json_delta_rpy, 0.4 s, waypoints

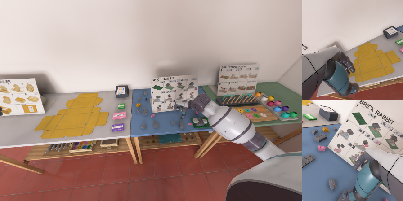R 589 -395 79, 0 5 -100, 100 -1 0, 50, tips 21 10 153, 21 106 155, 9 55 93. L 589 478 394, 1 0 -100, -100 0 -1, 36, tips 21 -30 154, 30 -86 154, 5 -87 154. Base. Camera 168 -27 712, 69 -23 -69, -32 -95 0

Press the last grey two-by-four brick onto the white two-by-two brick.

{"right": {"position": {"x": 71.0, "y": 156.3, "z": -1.9}, "rotation": {"roll": 1.2, "pitch": -0.3, "yaw": 7.7}, "thumb": {"thumb_x": -0.1, "thumb_y": -0.2, "thumb_z": -0.1}, "index": {"index_x": 0.0, "index_y": 0.4, "index_z": 0.0}, "middle": {"middle_x": 0.0, "middle_y": -0.1, "middle_z": 0.0}}, "left": {"position": {"x": 0.0, "y": 0.1, "z": -0.2}, "rotation": {"roll": -0.1, "pitch": 0.0, "yaw": 0.0}, "thumb": {"thumb_x": 0.2, "thumb_y": 0.1, "thumb_z": 0.0}, "index": {"index_x": 0.0, "index_y": -0.8, "index_z": 0.0}}, "base": {"forward": 0.1, "left": -0.1, "turn_left": 0.0}}
